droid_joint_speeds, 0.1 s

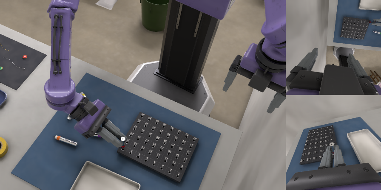R joints 88 3 55 42 23 -61 98, 627 90 64, -4 87 -50, 100 4 0, 12. L joints 160 -17 -30 95 52 -92 -4, 480 338 318, 0 0 -100, 0 -100 0, 94. Torso joints 707. Camera 954 305 912, -49 -23 -84, -51 86 6

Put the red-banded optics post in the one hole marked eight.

[-0.02, -0.03, 0.00, -0.05, 0.00, -0.02, 0.00, 1.00, -0.01, 0.00, 0.00, -0.01, 0.00, 0.00, 0.00, 0.00, 0.000]
